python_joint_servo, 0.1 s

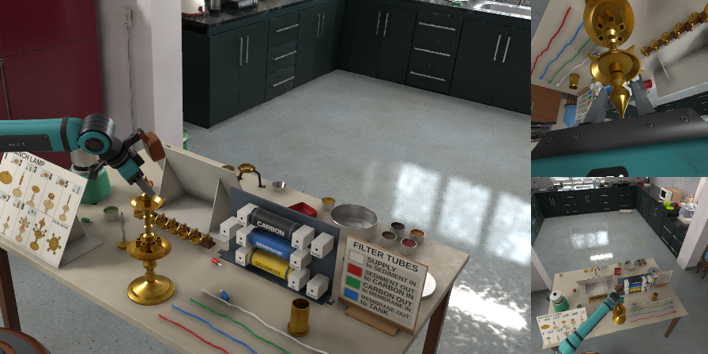R joints 33 -14 101 16 63 -29, 557 -264 359, 55 -8 -83, 14 99 0, 43. Base. Camera -71 -1615 1173, 54 70 -46, 81 -59 5
arm.servo_j([0.585, -0.243, 1.754, 0.274, 1.097, -0.505])
arm.gripper.move(0.043)
base.move(0.000, 0.000, 0.000)

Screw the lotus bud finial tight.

arm.servo_j([0.556, -0.189, 1.677, 0.177, 1.263, -0.438])
